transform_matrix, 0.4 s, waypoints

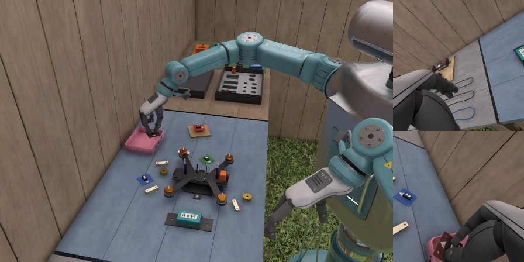R 634 -427 92, 0 4 -100, 99 17 1, 1, tips 15 35 125, 16 57 126, 7 45 65. L 424 187 227, 0 0 -100, -100 0 0, 96, tips 15 12 123, 21 -106 124, 4 -106 125. Base. Camera 737 564 744, -22 -80 -55, -97 25 1
right matrix: -0.169 0.986 0.001 0.634 0.985 0.169 0.039 -0.427 0.039 0.007 -0.999 0.092; gripper: 0.001; thumb: 0.015 0.035 0.125; index: 0.016 0.057 0.126; middle: 0.007 0.045 0.065
left matrix: 0.001 -1.000 0.001 0.424 -1.000 -0.001 0.000 0.187 0.000 -0.001 -1.000 0.227; gripper: 0.096; thumb: 0.015 0.012 0.123; index: 0.021 -0.106 0.124; middle: 0.004 -0.106 0.125
base: 0.000 0.000 0.000

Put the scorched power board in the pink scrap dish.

right matrix: 0.033 0.999 0.011 0.661 0.999 -0.033 0.029 -0.476 0.029 0.010 -1.000 0.057; gripper: 0.000; thumb: 0.016 0.042 0.123; index: 0.017 0.050 0.124; middle: 0.007 0.044 0.065
left matrix: 0.001 -1.000 0.000 0.425 -1.000 -0.001 0.000 0.187 0.000 0.000 -1.000 0.227
